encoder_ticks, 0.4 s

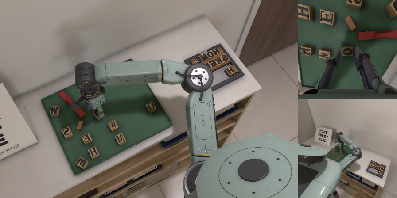R joints 41 111 -82 99 -68 94 -34, 708 98 63, -1 0 -100, 100 6 -1, 41. Torso joints 568. Base. Camera 147 267 1226, 36 -27 -89, -61 -79 -1
2518,3309,1115,3170,1278,3122,1665,41,568,0,0,2048

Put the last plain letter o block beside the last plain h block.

2518,3301,1105,3178,1268,3111,1668,46,568,0,0,2048
